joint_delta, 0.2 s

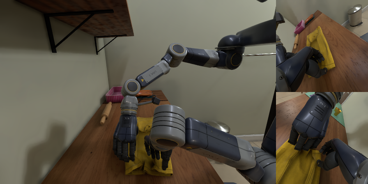R joints -15 94 -138 34 -13 49 117, 581 136 59, -1 -5 -100, 10 99 -5, 27, tips 15 26 124, 21 68 125, 4 69 125, -13 70 122, -28 73 109. L joints 12 34 -2 85 45 -115 -74, 476 165 53, 0 -3 -100, -10 99 -3, 27, tips 15 -26 124, 21 -68 125, 4 -68 126, -12 -68 121, -28 -71 109. Torso joints 515. Base. Camera 521 521 394, 7 -96 -27, -100 -6 -5

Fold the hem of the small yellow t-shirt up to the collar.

R488484520472470513508490t500501500i500499500m500499500r500498500l500498500 L501492501504500506498501t500501499i500500500m500499499r500500500l500500500 B500500500
